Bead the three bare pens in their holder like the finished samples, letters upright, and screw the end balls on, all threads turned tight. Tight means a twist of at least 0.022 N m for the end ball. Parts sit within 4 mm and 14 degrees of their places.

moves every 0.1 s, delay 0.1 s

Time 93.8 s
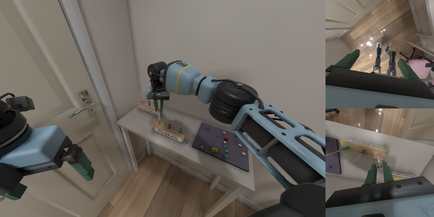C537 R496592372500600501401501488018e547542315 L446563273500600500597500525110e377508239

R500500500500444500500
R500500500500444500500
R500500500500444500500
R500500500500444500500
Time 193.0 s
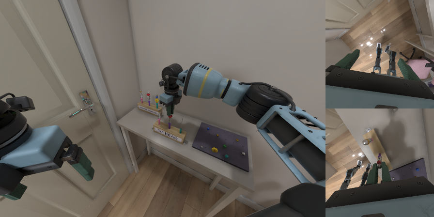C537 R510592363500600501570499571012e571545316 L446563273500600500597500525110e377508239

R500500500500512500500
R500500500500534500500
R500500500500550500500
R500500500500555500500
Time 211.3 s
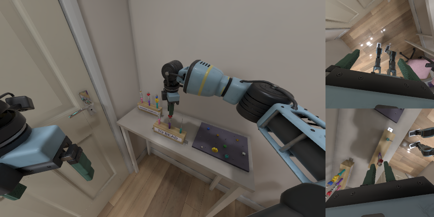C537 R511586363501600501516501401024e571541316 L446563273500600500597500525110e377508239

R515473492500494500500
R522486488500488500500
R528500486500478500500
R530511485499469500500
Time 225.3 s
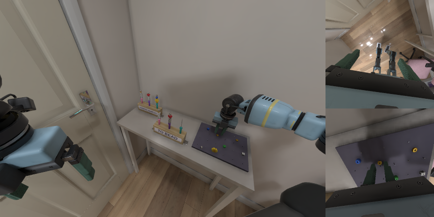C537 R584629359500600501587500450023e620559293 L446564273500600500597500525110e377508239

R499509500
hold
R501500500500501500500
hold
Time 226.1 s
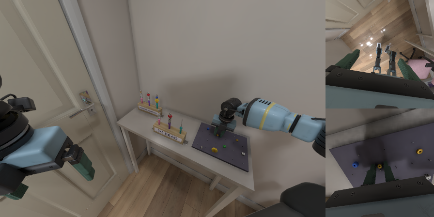C537 R584631359500600501586500450017e620560293 L446564273500600500597500525110e377508239

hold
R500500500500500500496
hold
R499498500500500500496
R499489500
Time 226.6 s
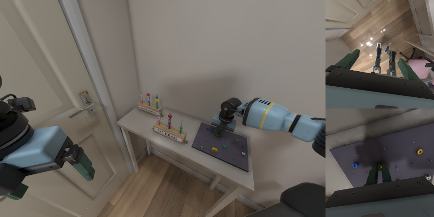C537 R584631359500600501586500450012e620560293 L446564273500600500597500525110e377508239

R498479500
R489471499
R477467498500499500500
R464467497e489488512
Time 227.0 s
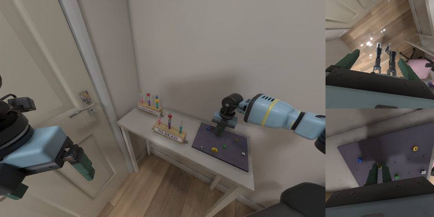C537 R581622359500600501586500450013e620557293 L446564273500600500597500525110e377508239

R456469496
R452470496500499500500
R451469496
R452469496500499500500
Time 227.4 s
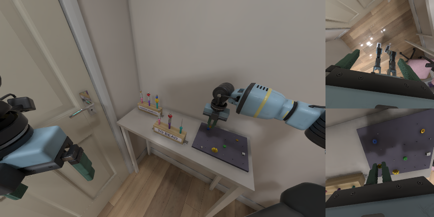C537 R562608357500600501587500451012e612552301 L446564273500600500597500525110e377508239

R452470496
R452471496499499500500
R452470496
R453471496500499500500e465484516
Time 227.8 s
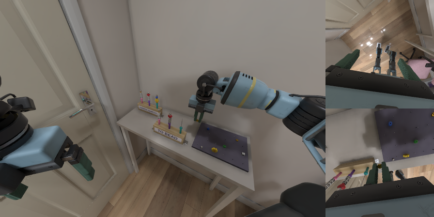C537 R541595356501600501588500452012e598548309 L446564273500600500597500525110e377508239

R457477496
R472493497
R488509499
R498511500
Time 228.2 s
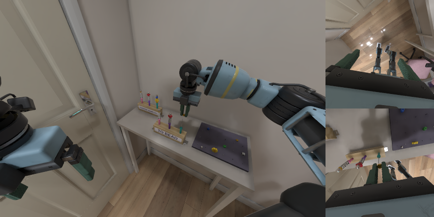C537 R526588355501600501588500452012e589545312 L446564273500600500597500525110e377508239

hold
R500500500
hold
hold
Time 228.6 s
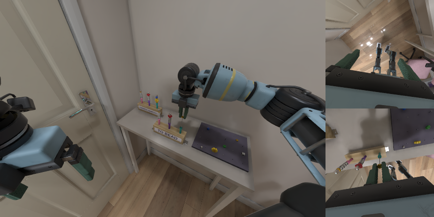C537 R525590355500600501588500452012e589546312 L446564273500600500597500525110e377508239

R500502501
R500505501
R500506500
R500506500
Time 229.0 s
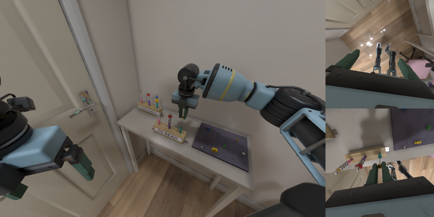C537 R525591355500600501588500452012e589546312 L446564273500600500597500525110e377508239

R500506500
R500506500
R500506500
R500506500
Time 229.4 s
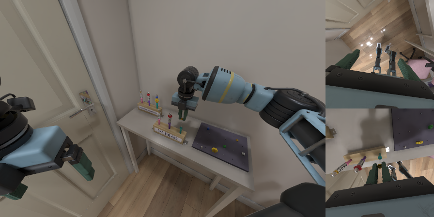C537 R525594355500600501588500452012e589548312 L446564273500600500597500525110e377508239

R500505500
R500505500
R500506500
R500506500
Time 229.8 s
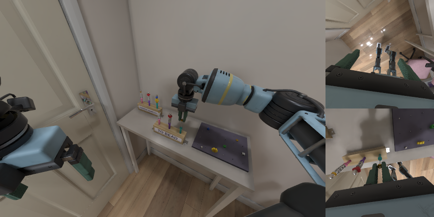C537 R525596355501600501588500452012e589549312 L446564273500600500597500525110e377508239

R500506500
R500505500
R500505500
R500505500
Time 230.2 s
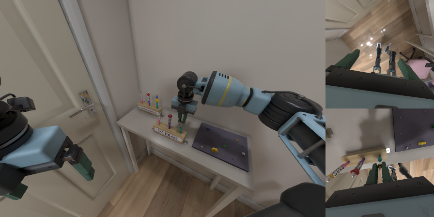C537 R525599355501600501588500452012e589550312 L446564273500600500597500525110e377508239

R500506500
R500506500
R500506500
R500505500
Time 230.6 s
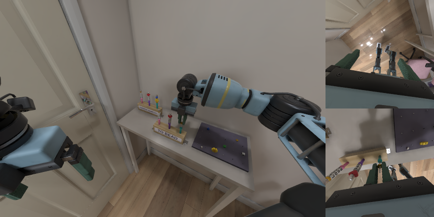C537 R525601355501600501588500452012e589551312 L446564273500600500597500525110e377508239

R500505500
R500506500
R500506499
R500506500
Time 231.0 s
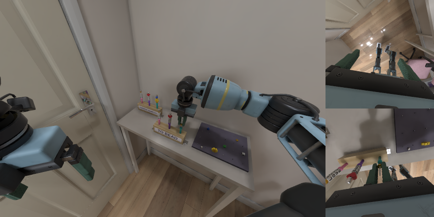C537 R525604355501600501588500452012e589552312 L446564273500600500597500525110e377508239

R500505500
R500505500
R500505500
R500505500
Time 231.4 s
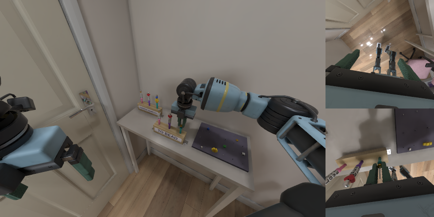C537 R525606355500600501588500452012e589553312 L446564273500600500597500525110e377508239

R500503500
hold
hold
R500500500500500500525
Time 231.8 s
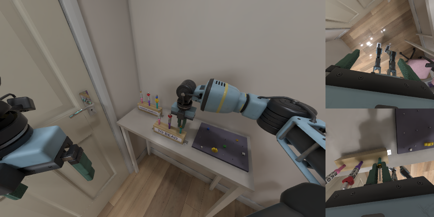C537 R525607355501600501588500452012e589554312 L446564273500600500597500525110e377508239

hold
hold
hold
R500495500
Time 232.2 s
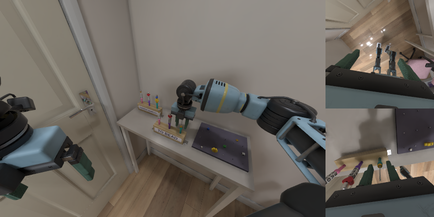C537 R525607355500600501588500452037e589554312 L446564273500600500597500525110e377508239

R500485500
R500474500
R500465500
R503464498
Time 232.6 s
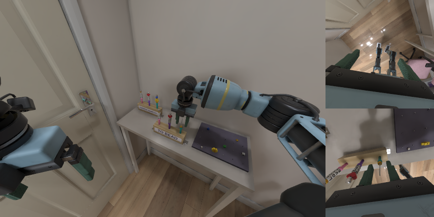C537 R525599355500600501588500452037e589549312 L446564273500600500597500525110e377508239

R509468496
R520485491
R531510485
R538529481500501500500
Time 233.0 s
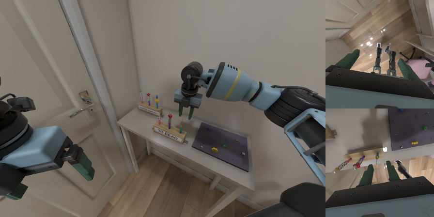C537 R531589352500600501588500452037e597547309 L446564273500600500597500525110e377508239

R540534480e541511478
R540533480500501500500
R539532480
R539533480499501500500
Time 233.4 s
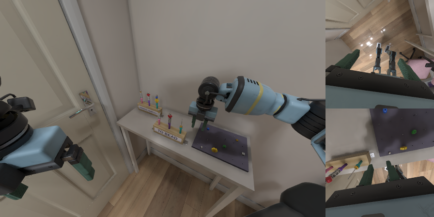C537 R548604343500600502587501451037e614552299 L446564273500600500597500525110e377508239

R539533480
R535531482500501500500
R529526486
R520521491
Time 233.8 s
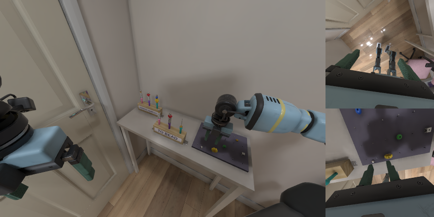C537 R564617335500600501587501450037e626555287 L446564273500600500597500525110e377508239

R510519495
R504514498
hold
hold
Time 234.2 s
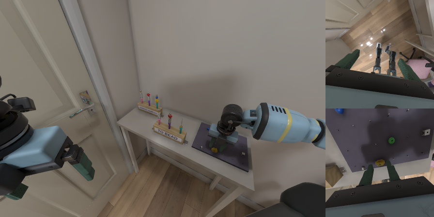C537 R568624333500600501587500450037e627557285 L446564273500600500597500525110e377508239

R500500500
R500500500
R500503500
R500508500
R500512500
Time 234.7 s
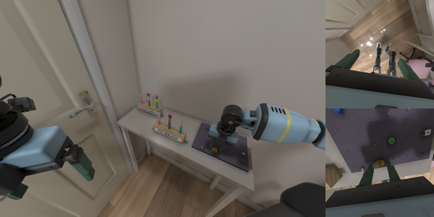C537 R568625333500600501587500450037e627557285 L446564273500600500597500525110e377508239

R500513500
R500510500500501500500
hold
hold
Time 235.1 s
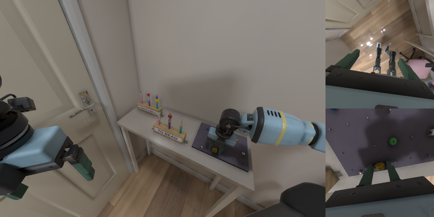C537 R568630333500600501586500450037e627559285 L446564273500600500597500525110e377508239

hold
R500500500500500500494
hold
R500500500500500500494
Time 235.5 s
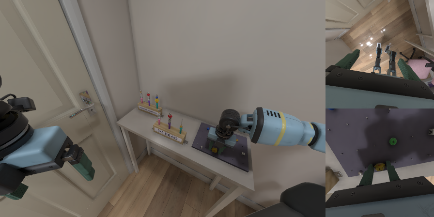C537 R568630333500600501586500449031e627559285 L446564273500600500597500525110e377508239

hold
R500500500500500500494
hold
R500494500500500500494
R500485500
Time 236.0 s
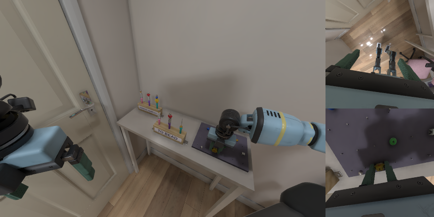C537 R568630333500600501586500449028e627558285 L446564273500600500597500525110e377508239

R497475501
R492467504
R483464509500499500500e489490514
R472464514e480489523
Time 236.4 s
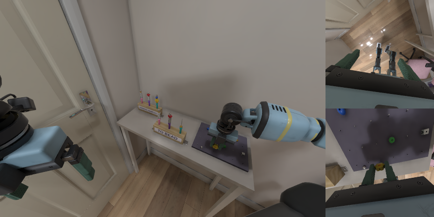C537 R566618334500600502586501449028e625555288 L446564273500600500597500525110e377508239

R465466517499499500500
R462465519500499500500
R461465519500499500500
R461465520500499500500
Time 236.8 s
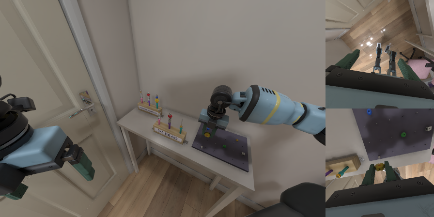C537 R551603342500600501587500451028e613551300 L446564273500600500597500525110e377508239

R461466519
R461466519500499500500
R463472519
R465482518501499500500
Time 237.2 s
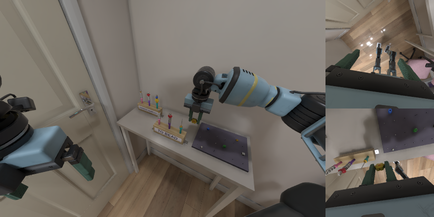C537 R534588350500600500588500452028e596545310 L446564273500600500597500525110e377508239

R474496513501499500500
R488509506
R497514502
hold
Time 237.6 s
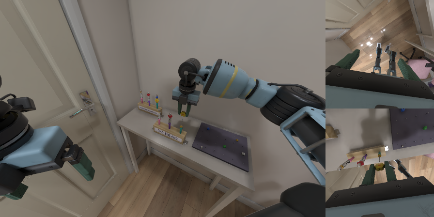C537 R526588355501600501588500453028e589546312 L446564273500600500597500525110e377508239

hold
hold
R501501500
R501504500
R500506500
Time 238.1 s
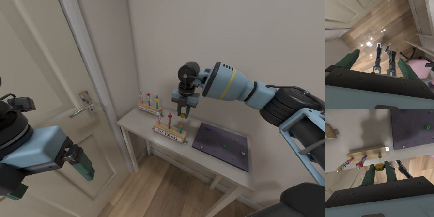C537 R526589355500600501588500453028e589546312 L446564273500600500597500525110e377508239

R500506500
R500505500
R500505500
R500506500
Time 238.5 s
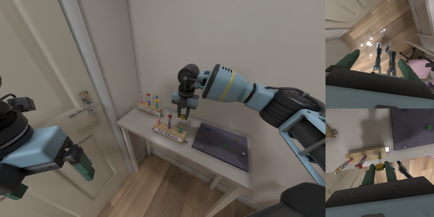C537 R526591355500600501588500453028e589547312 L446564273500600500597500525110e377508239

R500506500
R500505500
R500505500
R500506500e501499500
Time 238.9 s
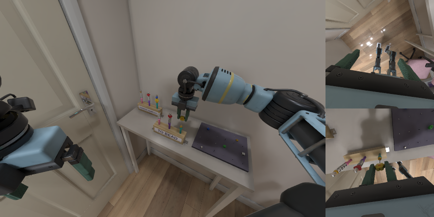C537 R525594355500600501588500453028e589549312 L446564273500600500597500525110e377508239

R500506500
R500505500
R500505500
R500505500
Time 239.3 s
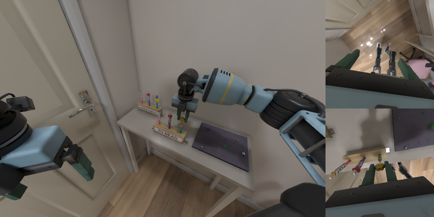C537 R526596355500600501588500453028e589548312 L446563273500600500597500525110e377508239

R500505500
R500506499
R500506499
R500505500
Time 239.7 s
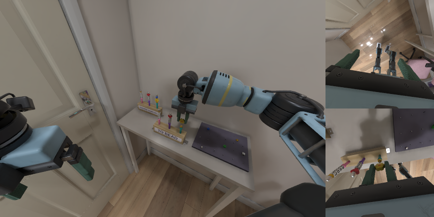C537 R526598354500600501588500453028e590550312 L446563273500600500597500525110e377508239

R500505501
R500506500
R500506500
R500505500
